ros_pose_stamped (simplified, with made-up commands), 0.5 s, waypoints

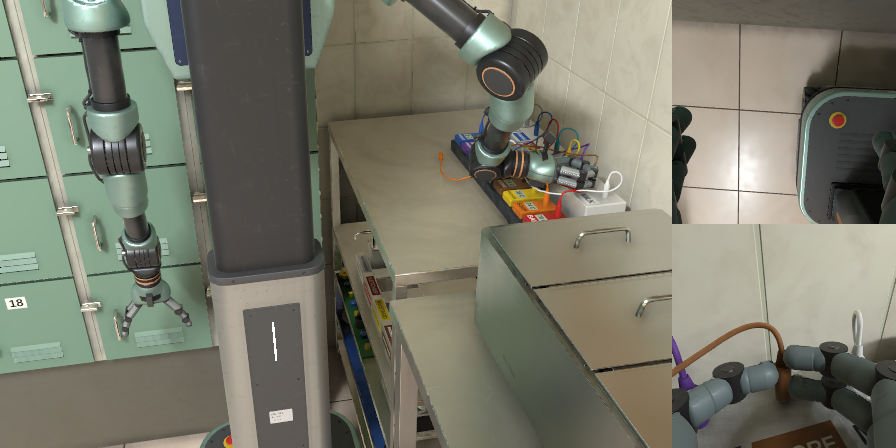R 26 -723 994, -27 -96 -11, -96 27 1, 4, tips 0 -12 130, 12 8 130, -12 10 131. L 216 264 607, 15 3 -99, 0 -100 -3, 126, tips 0 75 145, 12 -74 147, -12 -74 147. Base. Camera -1203 49 1641, 86 -14 -49, -18 -98 -3
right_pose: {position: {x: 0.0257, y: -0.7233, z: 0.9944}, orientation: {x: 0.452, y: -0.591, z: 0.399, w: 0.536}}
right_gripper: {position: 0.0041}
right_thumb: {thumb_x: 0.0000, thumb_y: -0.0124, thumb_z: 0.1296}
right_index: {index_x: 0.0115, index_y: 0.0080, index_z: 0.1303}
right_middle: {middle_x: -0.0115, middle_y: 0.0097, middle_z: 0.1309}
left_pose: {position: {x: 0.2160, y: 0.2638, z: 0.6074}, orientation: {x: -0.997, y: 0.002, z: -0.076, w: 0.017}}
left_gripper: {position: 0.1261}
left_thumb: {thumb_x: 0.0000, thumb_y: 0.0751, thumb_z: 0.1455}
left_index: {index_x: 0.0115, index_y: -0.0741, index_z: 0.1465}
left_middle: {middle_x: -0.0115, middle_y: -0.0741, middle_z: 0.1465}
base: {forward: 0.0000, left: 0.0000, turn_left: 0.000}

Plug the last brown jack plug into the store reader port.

right_pose: {position: {x: 0.0259, y: -0.7202, z: 0.9783}, orientation: {x: 0.453, y: -0.592, z: 0.398, w: 0.535}}
right_gripper: {position: 0.0000}
right_thumb: {thumb_x: 0.0000, thumb_y: 0.0036, thumb_z: 0.1186}
right_index: {index_x: 0.0115, index_y: -0.0050, index_z: 0.1224}
right_middle: {middle_x: -0.0115, middle_y: -0.0042, middle_z: 0.1229}
left_pose: {position: {x: 0.2159, y: 0.2638, z: 0.6076}, orientation: {x: -0.997, y: 0.003, z: -0.075, w: 0.017}}
base: {forward: -0.0002, left: 0.0002, turn_left: 0.000}
